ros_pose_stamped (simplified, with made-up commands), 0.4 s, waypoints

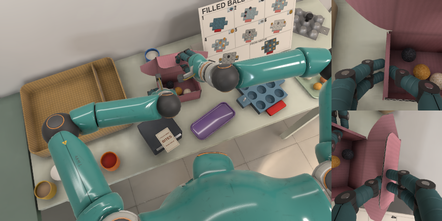R 530 -21 176, 73 30 -61, 59 17 79, 0, tips 0 -10 146, 12 6 146, -12 6 146. L 496 70 57, 61 2 -79, 2 -100 -1, 2, tips 0 10 145, 12 -9 146, -12 -9 146. Base. Camera 62 112 885, 40 -5 -92, -22 -97 -4
right_pose: {position: {x: 0.5298, y: -0.0208, z: 0.1760}, orientation: {x: 0.526, y: 0.728, z: 0.373, w: 0.233}}
right_gripper: {position: 0.0000}
right_thumb: {thumb_x: 0.0000, thumb_y: -0.0099, thumb_z: 0.1457}
right_index: {index_x: 0.0115, index_y: 0.0064, index_z: 0.1458}
right_middle: {middle_x: -0.0115, middle_y: 0.0061, middle_z: 0.1458}
left_pose: {position: {x: 0.4957, y: 0.0696, z: 0.0573}, orientation: {x: -0.946, y: -0.007, z: -0.324, w: 0.008}}
left_gripper: {position: 0.0018}
left_thumb: {thumb_x: 0.0000, thumb_y: 0.0095, thumb_z: 0.1446}
left_index: {index_x: 0.0115, index_y: -0.0095, index_z: 0.1458}
left_middle: {middle_x: -0.0115, middle_y: -0.0094, middle_z: 0.1458}
base: {forward: 0.0000, left: 0.0000, turn_left: 0.000}

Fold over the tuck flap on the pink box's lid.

right_pose: {position: {x: 0.5172, y: -0.0224, z: 0.2000}, orientation: {x: 0.586, y: 0.735, z: 0.319, w: 0.121}}
right_gripper: {position: 0.0041}
right_thumb: {thumb_x: 0.0000, thumb_y: -0.0127, thumb_z: 0.1458}
right_index: {index_x: 0.0115, index_y: 0.0099, index_z: 0.1459}
right_middle: {middle_x: -0.0115, middle_y: 0.0097, middle_z: 0.1459}
left_pose: {position: {x: 0.4961, y: 0.0696, z: 0.0574}, orientation: {x: -0.946, y: -0.007, z: -0.324, w: 0.008}}
left_gripper: {position: 0.0067}
left_thumb: {thumb_x: 0.0000, thumb_y: 0.0127, thumb_z: 0.1450}
left_index: {index_x: 0.0115, index_y: -0.0123, index_z: 0.1459}
left_middle: {middle_x: -0.0115, middle_y: -0.0123, middle_z: 0.1460}
